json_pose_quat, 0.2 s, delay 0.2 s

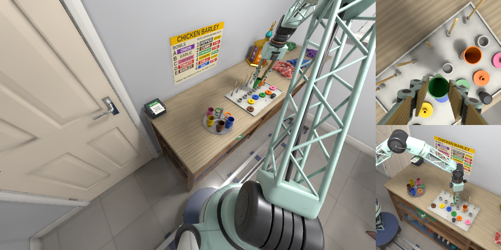R 879 -409 151, 1 -1 -100, -18 -98 0, 43. Base. Camera 52 205 736, 58 -4 -81, -7 -100 0
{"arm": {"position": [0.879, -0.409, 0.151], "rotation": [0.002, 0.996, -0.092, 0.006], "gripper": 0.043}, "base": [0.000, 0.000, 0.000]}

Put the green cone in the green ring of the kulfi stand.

{"arm": {"position": [0.822, -0.321, 0.167], "rotation": [0.000, 0.996, -0.092, -0.001], "gripper": 0.037}}
